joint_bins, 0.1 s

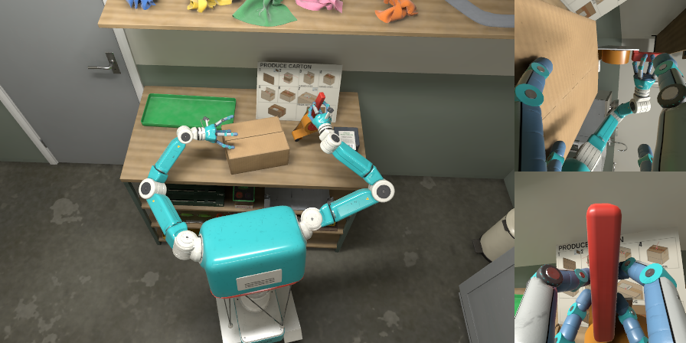R joints 124 110 -75 124 -127 49 32, 525 -394 295, 100 0 1, 1 -53 -85, 27, tips 0 -17 120, 23 0 122, 0 24 122, -18 0 123. L joints 91 44 -36 85 -55 55 11, 534 -7 193, 0 -98 -19, 70 -14 70, 126, tips 0 72 124, 67 0 125, 0 -68 125, -73 0 123. Torso joints 191. Base. Camera -605 119 1642, 53 -11 -84, -21 -98 0

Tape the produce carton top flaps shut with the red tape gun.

128 128 128 128 128 128 128 25 128 128 128 128 128 128 128 128 128 128 128 128 128 128 128 128 128 128 128 255 128 128 128 129 128 128 128 127 128 128 128 128 128 128 128 128
